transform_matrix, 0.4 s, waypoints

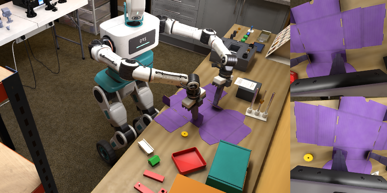R 591 -27 38, 5 21 -98, 2 98 21, 0. L 598 148 39, 4 -22 -98, 2 98 -22, 0. Base. Camera 1157 -957 1064, -54 53 -65, 68 73 2
right matrix: -0.998 0.023 0.053 0.591 0.034 0.977 0.212 -0.027 -0.046 0.214 -0.976 0.038; gripper: 0.000
left matrix: -0.999 0.023 0.042 0.598 0.013 0.976 -0.217 0.148 -0.046 -0.216 -0.975 0.039; gripper: 0.000
base: 0.000 0.000 0.000

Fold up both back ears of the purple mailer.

right matrix: -0.999 0.021 0.025 0.593 0.026 0.977 0.214 -0.035 -0.020 0.214 -0.977 0.035
left matrix: -1.000 0.018 0.018 0.599 0.014 0.977 -0.212 0.157 -0.022 -0.212 -0.977 0.037
